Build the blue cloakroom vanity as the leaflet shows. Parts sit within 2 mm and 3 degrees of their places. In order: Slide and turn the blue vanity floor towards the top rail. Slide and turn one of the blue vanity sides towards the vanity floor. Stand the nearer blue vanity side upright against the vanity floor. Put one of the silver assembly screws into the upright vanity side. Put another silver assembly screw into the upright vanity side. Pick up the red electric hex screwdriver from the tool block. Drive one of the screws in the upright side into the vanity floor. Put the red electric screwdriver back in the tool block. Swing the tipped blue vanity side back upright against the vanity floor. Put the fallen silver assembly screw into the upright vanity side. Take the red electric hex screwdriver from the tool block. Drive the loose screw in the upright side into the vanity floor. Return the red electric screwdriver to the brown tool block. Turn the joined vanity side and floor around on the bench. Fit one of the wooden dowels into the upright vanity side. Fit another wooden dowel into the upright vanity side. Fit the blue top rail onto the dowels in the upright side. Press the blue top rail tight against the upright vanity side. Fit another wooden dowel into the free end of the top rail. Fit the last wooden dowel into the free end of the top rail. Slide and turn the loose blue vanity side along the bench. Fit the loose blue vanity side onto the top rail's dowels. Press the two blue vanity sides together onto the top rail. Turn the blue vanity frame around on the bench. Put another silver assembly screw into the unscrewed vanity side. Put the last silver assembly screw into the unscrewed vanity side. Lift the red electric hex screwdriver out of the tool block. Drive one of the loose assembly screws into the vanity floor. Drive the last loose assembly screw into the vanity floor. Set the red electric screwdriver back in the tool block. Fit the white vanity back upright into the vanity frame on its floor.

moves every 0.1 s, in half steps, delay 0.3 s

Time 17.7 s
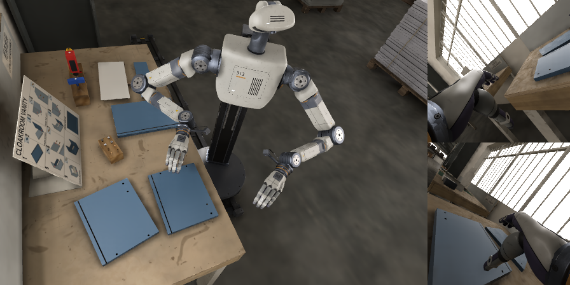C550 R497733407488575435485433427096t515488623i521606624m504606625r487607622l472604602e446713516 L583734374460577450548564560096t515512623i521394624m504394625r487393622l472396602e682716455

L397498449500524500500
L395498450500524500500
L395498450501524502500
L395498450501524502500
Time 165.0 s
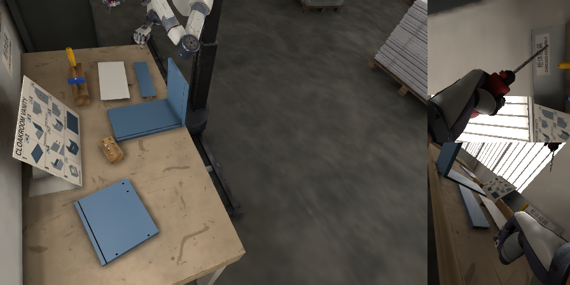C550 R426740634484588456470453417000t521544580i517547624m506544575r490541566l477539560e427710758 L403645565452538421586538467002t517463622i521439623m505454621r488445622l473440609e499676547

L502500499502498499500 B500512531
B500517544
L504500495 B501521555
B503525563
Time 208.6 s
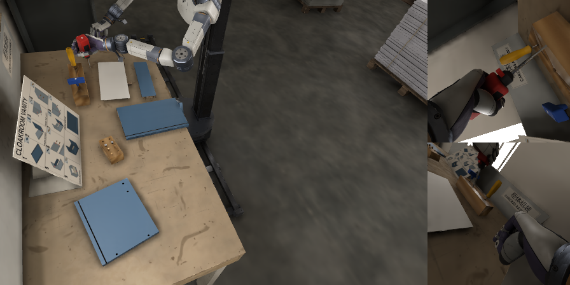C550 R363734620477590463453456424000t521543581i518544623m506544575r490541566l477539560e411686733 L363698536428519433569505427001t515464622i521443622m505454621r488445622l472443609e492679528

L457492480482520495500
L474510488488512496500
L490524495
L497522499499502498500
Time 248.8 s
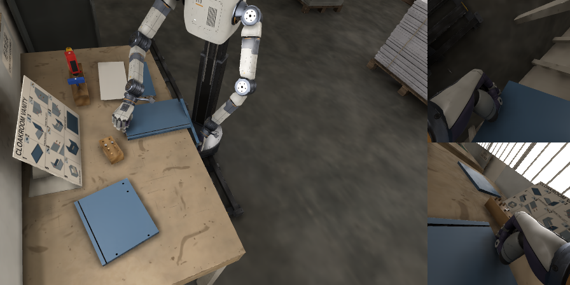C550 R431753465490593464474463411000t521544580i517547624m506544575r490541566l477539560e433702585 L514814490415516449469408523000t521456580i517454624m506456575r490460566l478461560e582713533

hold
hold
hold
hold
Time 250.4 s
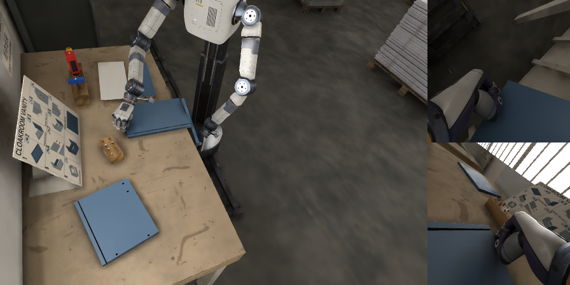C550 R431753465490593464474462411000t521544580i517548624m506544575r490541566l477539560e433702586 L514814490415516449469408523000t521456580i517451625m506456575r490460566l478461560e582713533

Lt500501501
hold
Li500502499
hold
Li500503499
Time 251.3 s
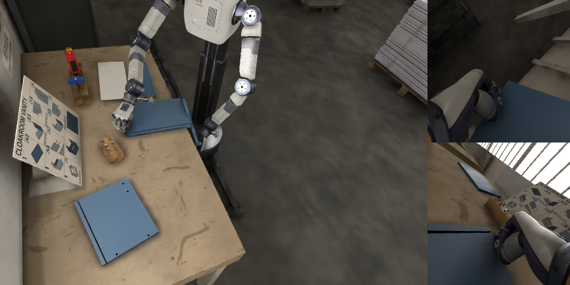C550 R431753465490593464474462411000t521544580i517548624m506544575r490541566l477539560e433702586 L514814490415516449469408523000t521456580i517451625m506456575r490460566l478461560e582713533

hold
Li500504499
hold
hold
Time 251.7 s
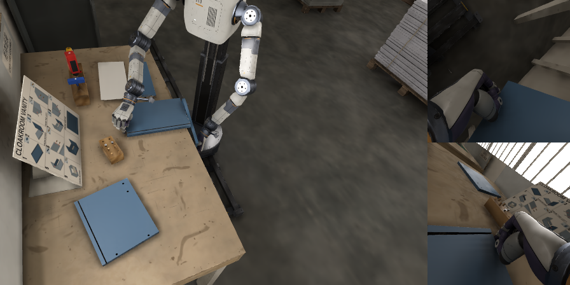C550 R431753465490593464474462411000t521544580i517548624m506544575r490541566l477539560e433702586 L514814490415516449469408523000t521456580i517451625m506456575r490460566l478461560e582713533

hold
hold
hold
hold
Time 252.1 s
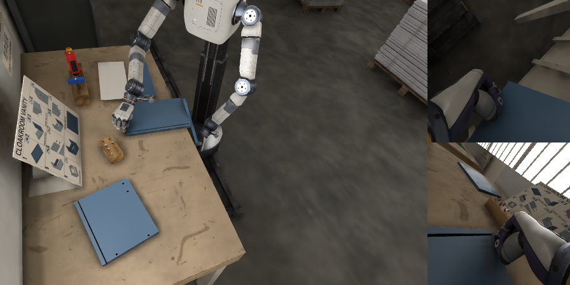C550 R431753465490593464474462411000t521544580i517548624m506544575r490541566l477539560e433702586 L514814490415516449469408523000t521456581i517452625m506456575r490460566l478461560e582713533

hold
hold
hold
Lt499500500
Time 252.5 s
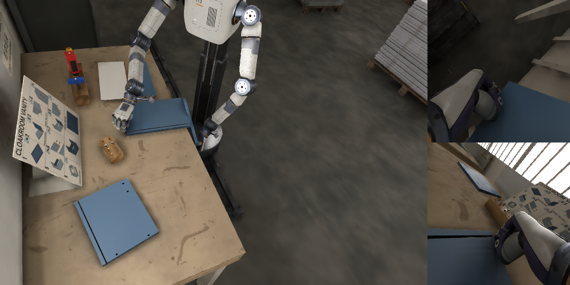C550 R431753465490593464474462411000t521544580i517548624m506544575r490541566l477539560e433702586 L514814490415516449469408523000t521456581i517452624m506456575r490460566l478461560e582713533

hold
hold
hold
hold
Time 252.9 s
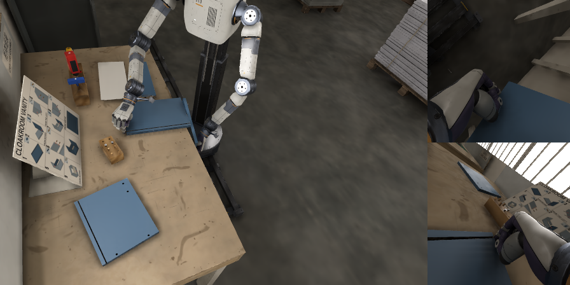C550 R431753465490593464474462411000t521544580i517548624m506544575r490541566l477539560e433702586 L514814490415516449469408523000t521456580i517452624m506456575r490460566l478461560e582713533

hold
Lt500499500
hold
hold
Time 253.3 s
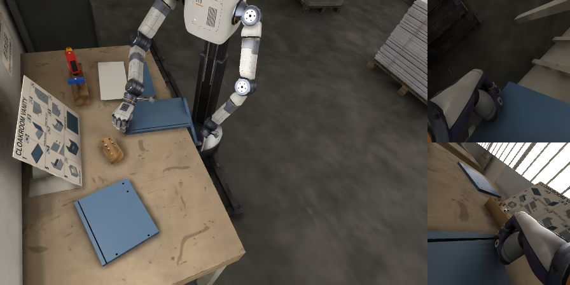C550 R431753465490593464474462411000t521544580i517548624m506544575r490541566l477539560e433702586 L514814490415516449469408523000t521456580i517453624m506456575r490460566l478461560e582713533

hold
Li500501499
hold
Lt501500500
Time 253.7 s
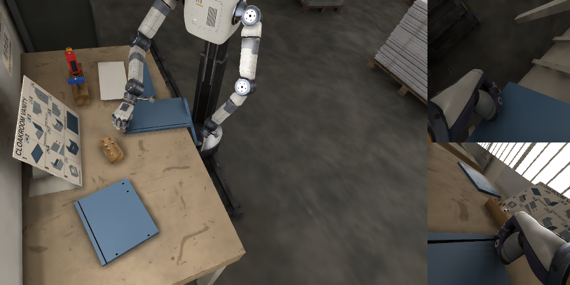C550 R431753465490593464474462411000t521544580i517548624m506544575r490541566l477539560e433702586 L514814490415516449469408523000t521456580i517453624m506456575r490460566l478461560e582713533

R501484502 Li499500500
R502464503
R517458523 Li500499500
R538468552e480516546 Li500500499
R556484578e485528566
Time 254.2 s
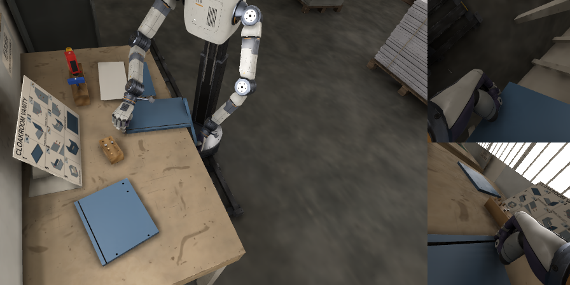C550 R431751465490593464474462411000t521544580i517548624m506544575r490541566l477539560e431702586 L514814490415516449469408523000t521456580i517453624m506456575r490460566l478461560e582713533

R565492591e492534574 Li500499500
R570500595e502536574
R570502595e507534574 Lt499500501
R566504589e511528566 L499500498i499498500
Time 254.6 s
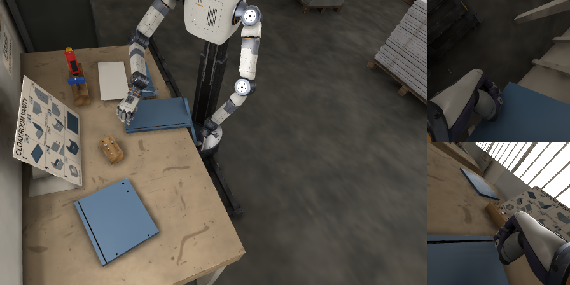C550 R439745476490593464474462411000t521544580i517548624m506544575r490541566l477539560e429707598 L514814490415516449469408523000t522456580i517453624m506456575r490460566l478461560e582713533

R556508578e513524558
R543518560e513518546 Li499497500
R531526545e513516535 Li499496501
R517534527e512512523
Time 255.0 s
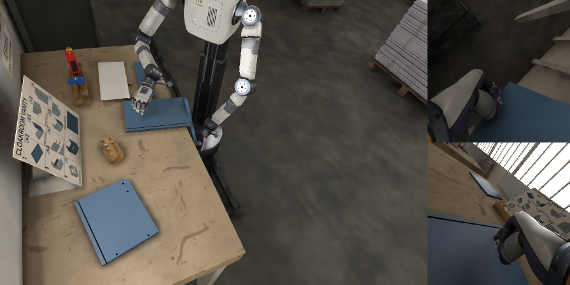C550 R453745495490593464474462411000t521544580i517548624m506544575r490541566l477539560e431713612 L514814490415515449469408523000t521456580i517453624m506456575r490460566l478461560e582713533

R506538513e511510514 Lt500501501i499496501
R500534504i499503501e509506506
R498542504e509506504 Li499496501
R497544502i500498500e508504502
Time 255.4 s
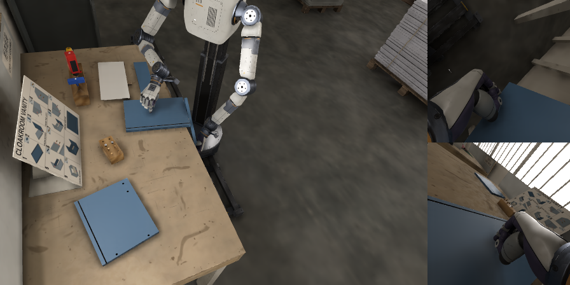C550 R459750503490592463474462411000t521544580i517548624m506544575r490541566l477539560e433715617 L514814490415516449469408523000t521455580i517451625m506456575r490460566l478461560e582713533

R493544500
hold
Ri501495498
hold
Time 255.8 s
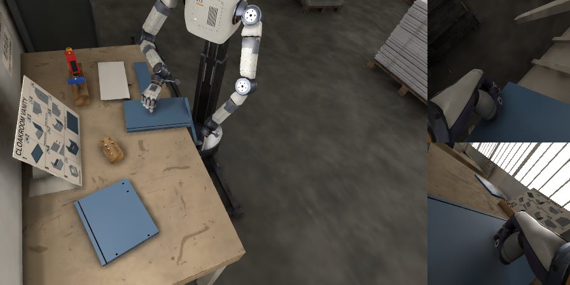C550 R460750503490591461475459412000t521544580i517551625m506544575r490541566l477539560e433715618 L515814491415515449469408524000t521456580i517450625m506456575r490460566l478461560e582713533

Ri501494498
Ri501492497
Ri501491497
Ri501494498 Li499498500
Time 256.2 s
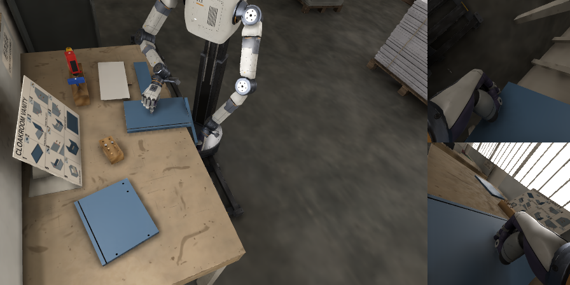C550 R460750503490591460475459412000t521544580i517551625m506544575r490541566l477539560e433715618 L515814491415515449469408524000t521456580i517450625m506456575r490460566l478461560e582713533

R491544501510502501500i501494498
R491542501
Ri501494498
Ri501496498
hold
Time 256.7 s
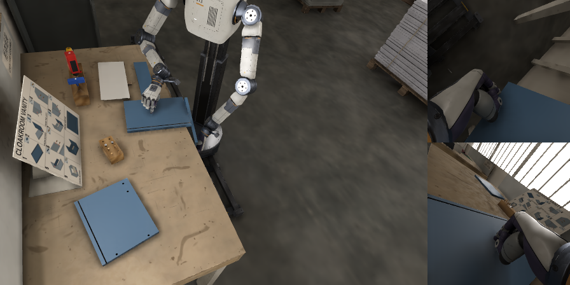C550 R460750503490591460475459412000t521544580i517549625m506544575r490541566l477539560e433716618 L515814491415515449469408524000t521456580i517450625m506456575r490460566l478461560e582713533

hold
hold
Ri500497499 Lt501500500
hold
hold
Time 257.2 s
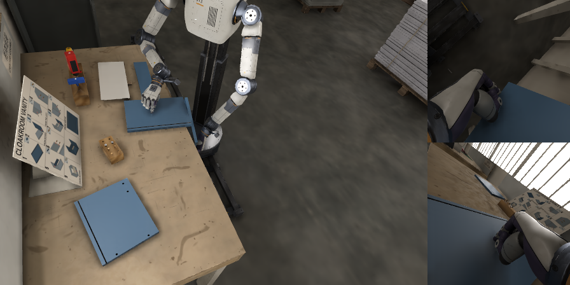C550 R460750503490591461474459412000t521544580i518546624m506544575r490541566l477539560e433715618 L515814491415515449469408523000t521456580i517450625m506456575r490460566l478461560e582713533

Ri500498499 Li499497500
hold
Ri500497499
Ri500497499
hold
Ri500499500
hold
Lt499500500
Ri500499500 Li499497500
Ri499500500 Li499497500
Ri499500500 Li499497500
Ri500499500
Lt500500501
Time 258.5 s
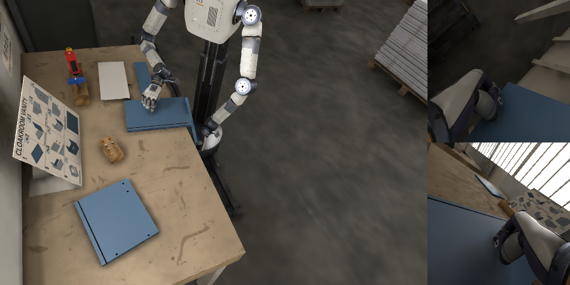C550 R460750503490591461474460412000t521544580i517547624m506544575r490541566l477539560e433715618 L515814491415515449469408523000t521456580i517450625m506456575r490460566l478461560e582713533

hold
Ri500497499
hold
Ri501495498
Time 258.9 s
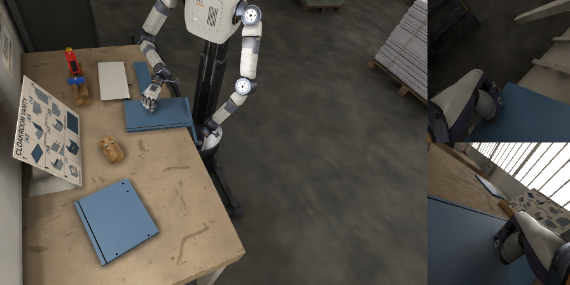C550 R460750503490591461475459412000t521544580i517550625m506544575r490541566l477539560e433715618 L515814491415515449469408523000t521455580i517450625m506456575r490460566l478461560e582713533

hold
hold
Ri500496499
Ri501494498
L493502493
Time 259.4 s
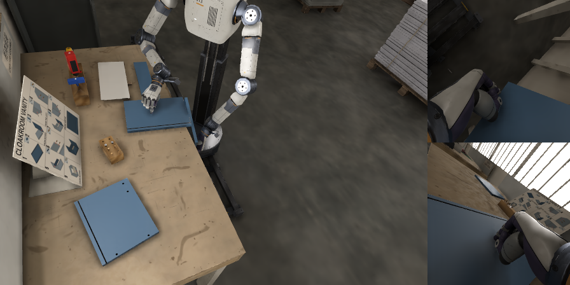C550 R460750503490591461475459412000t521544580i517550625m506544575r490541566l477539560e433715618 L515814491415515449469408523000t521455580i517450625m506456575r490460566l478461560e582713533

L495496489497502499500
Ri501493498 L499488484493504497500
L502476477488508496500
L503468472482508495500t500501501
Ri501496499 L506464468479506497500
Ri501496499 L505464466479504497500i500501499
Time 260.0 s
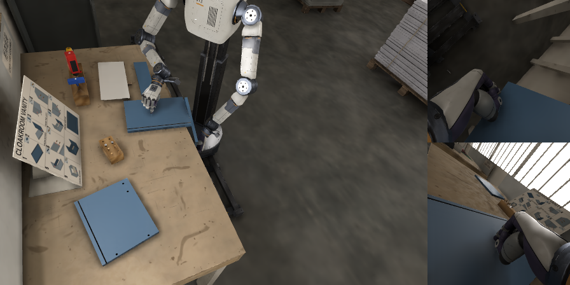C550 R460750503490591461475459412000t521544580i517548625m506544575r490541566l477539560e433716618 L516812490414514450469409527000t521455580i517449626m506456575r490460566l478461560e584712531

L505464466481502496500i500502499
Ri500497499 L504462465481498496500t500500499i500503499
Ri500497499 L503460463479498497500i501506498
L505466471482498497500i501506498e508488486
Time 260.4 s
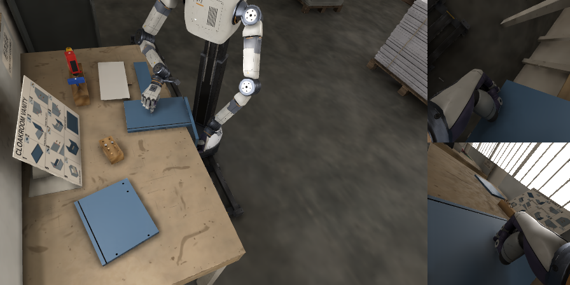C550 R459750503490591461474460412000t521544580i518547624m506544575r490541566l477539560e433715618 L518806485413510452468414540000t521456581i516442627m506456575r490460566l478461560e588709529

L503462472482498497500i501507498
L503462472483498496500i501508497
L503464475483498496500i501509497
L500466478483498499500i502510497
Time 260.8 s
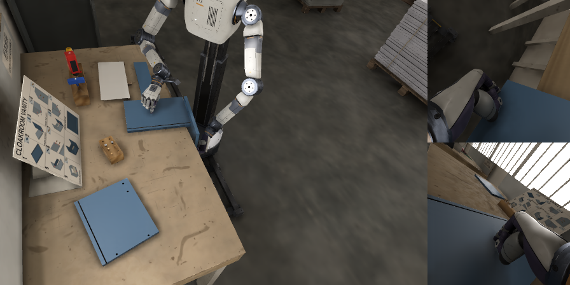C550 R460750503490591461474460412000t521544580i517548624m506544575r490541566l477539560e433715618 L520798478414505450466420550000t521456580i516443627m506456575r490460566l478461560e589707526

Ri500497499 L499472484486498500500i502510496
L497480488490498499500i502511496
Ri500498499 L496488493i502512496
Li502511496
